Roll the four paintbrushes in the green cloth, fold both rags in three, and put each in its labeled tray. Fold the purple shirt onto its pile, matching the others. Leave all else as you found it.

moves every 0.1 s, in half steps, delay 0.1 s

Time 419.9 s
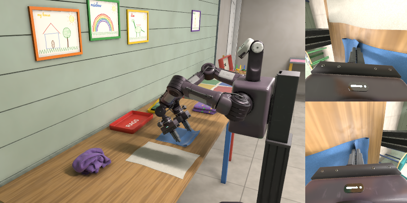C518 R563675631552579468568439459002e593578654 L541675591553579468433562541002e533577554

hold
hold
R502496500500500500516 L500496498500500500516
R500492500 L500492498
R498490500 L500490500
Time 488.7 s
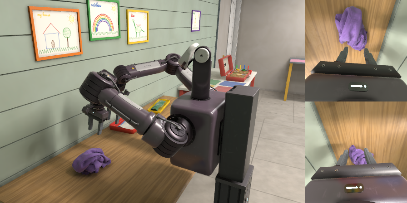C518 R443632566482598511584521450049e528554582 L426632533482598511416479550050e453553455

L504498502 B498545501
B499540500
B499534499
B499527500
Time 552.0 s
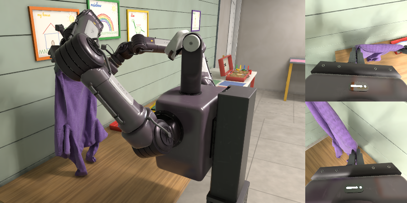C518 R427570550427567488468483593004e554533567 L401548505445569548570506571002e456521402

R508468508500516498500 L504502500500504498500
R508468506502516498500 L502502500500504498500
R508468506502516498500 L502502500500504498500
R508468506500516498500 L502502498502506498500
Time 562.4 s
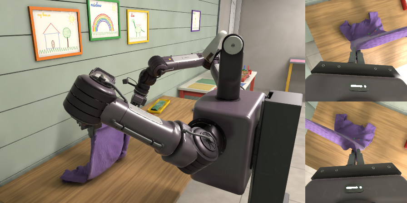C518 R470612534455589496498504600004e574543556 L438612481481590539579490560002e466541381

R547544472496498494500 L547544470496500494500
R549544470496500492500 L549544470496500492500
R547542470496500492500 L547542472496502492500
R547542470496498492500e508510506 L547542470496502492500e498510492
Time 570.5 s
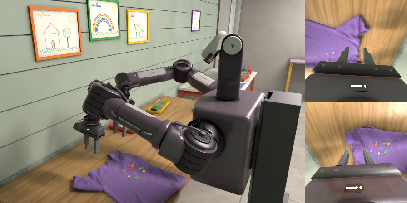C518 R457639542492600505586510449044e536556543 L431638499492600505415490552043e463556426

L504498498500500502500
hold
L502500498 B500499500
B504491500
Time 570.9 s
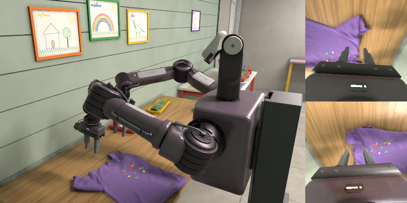C518 R457638542491599505585510449044e537556543 L431638500491599506415489551043e463556426

B512478500
B519466500
B522459500
B521460500
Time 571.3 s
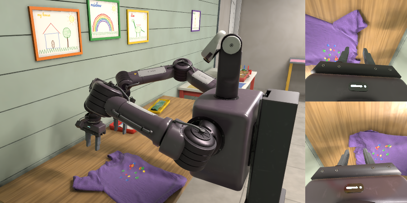C518 R457638550491599506585510449044e537556553 L431638508491599506415489551043e464557436

B516469500
B508484500
hold
hold
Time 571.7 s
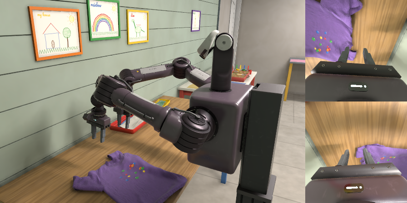C518 R459639569491600504585510449044e538556568 L433639526491599505415490552043e465556451

hold
hold
hold
hold
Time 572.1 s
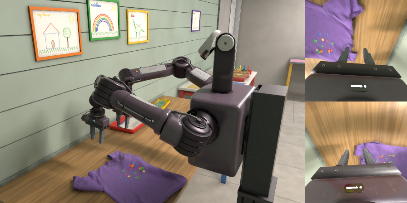C518 R458638565491599506585510449044e538556567 L432638523491599506415489551043e465556450

hold
hold
hold
R502500498500500500490 L502500498500500500488
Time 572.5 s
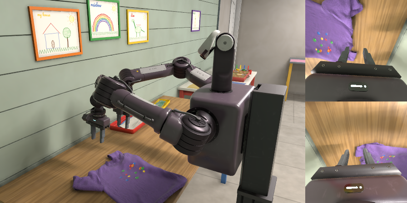C518 R458639567491599505585510449044e538556568 L433638524491599505415489552043e465556451

R504510494500504500500 L504512496e502504510
R507520486498510498500e490506492 L506526492498500496500e504504510
R511528478496516496500e488506490 L506536490498500494500e500512512
R511532474496518496500e486512493 L506542488498500494500
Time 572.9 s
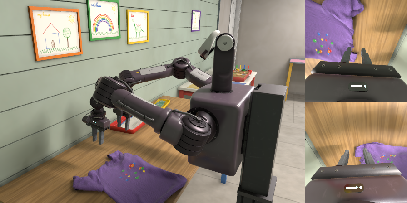C518 R459641565492600505583509446044e538556567 L433641523492600505415491552031e465556451

R513536472496518496500 L505548486496500494500
R513536472498520496500 L505548486496500494500
R513536474498520496500 L508548488498500494500
R513536474496520496500 L505548486498500496500
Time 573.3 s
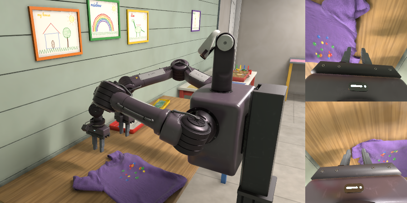C518 R461649560496600503575505434034e536559567 L434651521497600502415496552031e464561452

R511538474496520496500 L506548488498500496500
R509542478496518496500 L506548492498500498500
R509548482498516498500 L506548494
R507552486498512500500 L504548494
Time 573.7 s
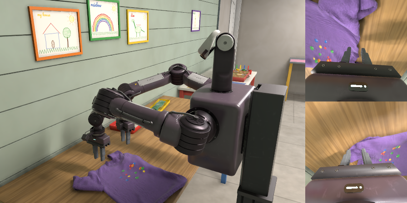C518 R463658554499600501564501423034e534565567 L435662519500600500414500552031e463568453

R506550490500510500500 L504544494
R504544494500508500500 L504538496
R504536496500506500500 L504530496
R504526498500504500500 L502522496
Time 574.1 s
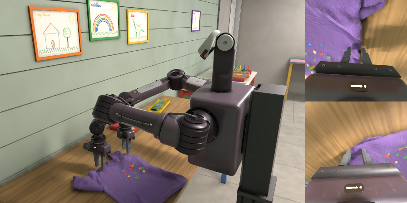C518 R464669552500600500558500418034e532572567 L435673518500600500414500552031e462573454

R502512498
R502502498500502500500 L502502498
R502498498
hold
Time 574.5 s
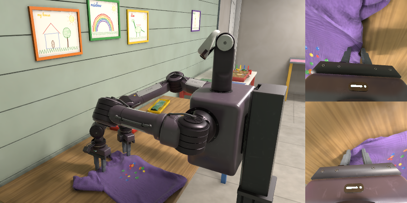C518 R464673552500600500556500417034e532575567 L435676518500600500414500552031e462575454

hold
R502502500
R502506500
hold
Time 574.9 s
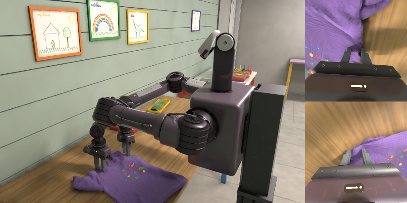C518 R464673552500600500556500417034e531575567 L435676518500600500414500552031e462575454

R502500498
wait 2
R502500500500500500497
R502500500500500500496
R502498500500500500508
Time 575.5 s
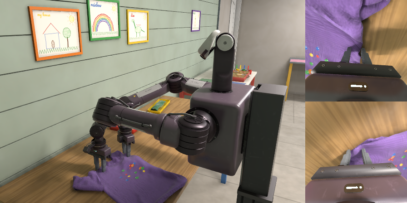C518 R464674552500600500556500417034e531575567 L435676518500600500414500552031e462575454

R502498498500500500497
hold
hold
hold
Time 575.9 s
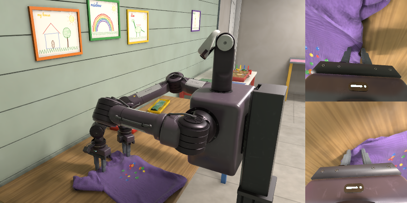C518 R464674552500600500556500417032e531575567 L435676518500600500414500552031e462575454

hold
R502498500500500502497
hold
R502498500500500500497
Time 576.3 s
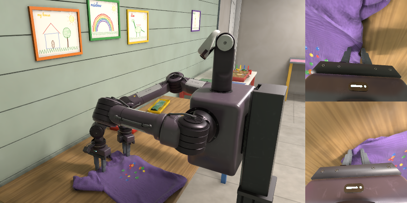C518 R464674552500600500556500417025e531575567 L435676518500600500414500552031e462575454

hold
R502500498502500500497
hold
R504498498500500500497
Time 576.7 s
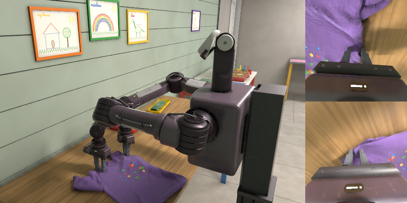C518 R464674552500600500556500417019e531575567 L435676518500600500414500552031e462575454

hold
R502498500500500500497
hold
R502498498500500500497
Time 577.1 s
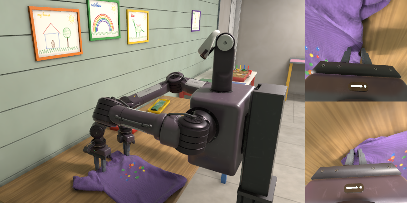C518 R464674552500600500556500417014e531575567 L435676518500600500414500552031e462575454

hold
R502498500500500500497
hold
R502500498500500500497
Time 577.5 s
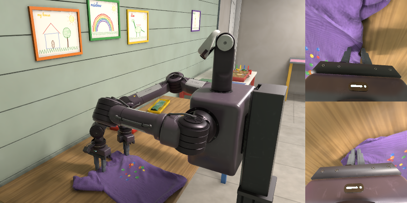C518 R464674552500600500556500417006e531575567 L435676518500600500414500552031e462575454

R502500498
hold
hold
hold
R502498500500500500508
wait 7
L502502498
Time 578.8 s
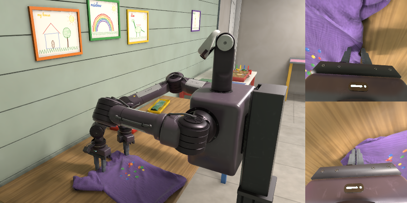C518 R464674552500600500556500417002e531576567 L435676518500600500414500552031e462575454

L502504498
L504506498
L504506498
hold
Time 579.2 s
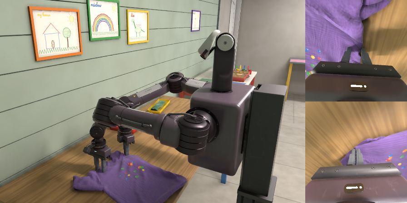C518 R464674552500600500556500417002e531575567 L435676518500600500414500552031e462576454

hold
hold
L502504498500500500497
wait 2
L504504498500500500508
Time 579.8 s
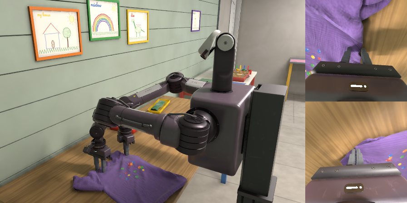C518 R464674552500600500556500417002e531576567 L435676518500600500414500552031e462576454

hold
L502504498500500500497
hold
hold
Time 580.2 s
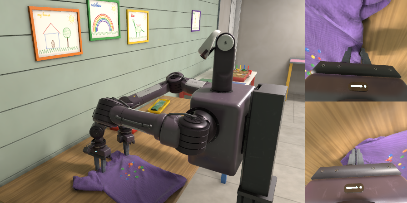C518 R464674552500600500556500417002e531576567 L435676518500600500414500552029e462576455

L504506498
L504506498500500502497
hold
L502506498502500500497
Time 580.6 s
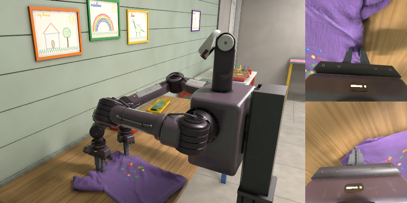C518 R464674552500600500556500417002e531576567 L435676518500600500414500552023e462576455

hold
L502506498500500500497
hold
L502506498500500502497
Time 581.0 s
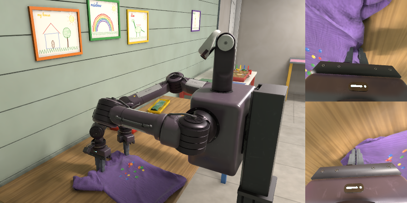C518 R464674552500600500556500417002e531576567 L435676518500600500414500552017e462576454

hold
L502506498500500500497
hold
L502504498500500500497
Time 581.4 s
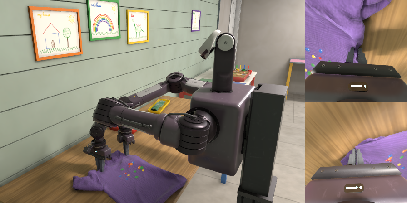C518 R464674552500600500556500417002e531576567 L435676518500600500414500552012e462576454

L502506498
L502506498500500500497
L502506498
hold
